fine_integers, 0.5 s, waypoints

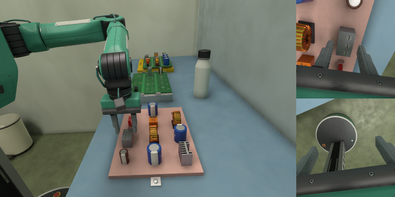R 381 -199 283, 0 0 -100, 0 -100 0, 110. L 564 70 57, 0 0 -100, -98 -17 0, 46. Base. Camera 730 -316 380, -19 86 -47, 98 18 -7
38082,-19862,28335,-31408,-8,36,11000,56371,7017,5715,24049,-20184,-2,4574,0,0,0

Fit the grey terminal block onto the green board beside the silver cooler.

38069,-19839,28344,-31419,-7,19,11000,56464,7185,2776,24054,-20179,-9,4574,-20,2,-1
